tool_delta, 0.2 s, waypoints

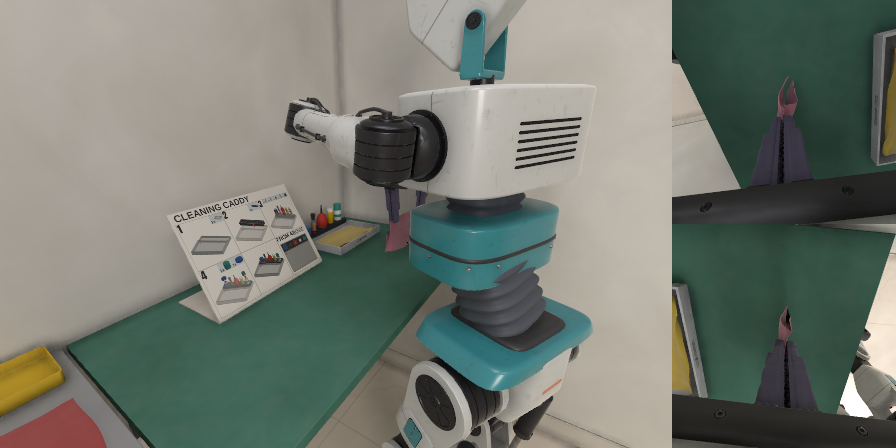R 300 328 1164, -12 99 -12, 77 1 -64, 2. L 177 327 1014, 11 98 14, -77 -1 64, 2. Base. Camera 480, -1 32 95, 100 5 0

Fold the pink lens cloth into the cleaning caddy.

R493479475504502499502 L499521474494498500502 B500500500
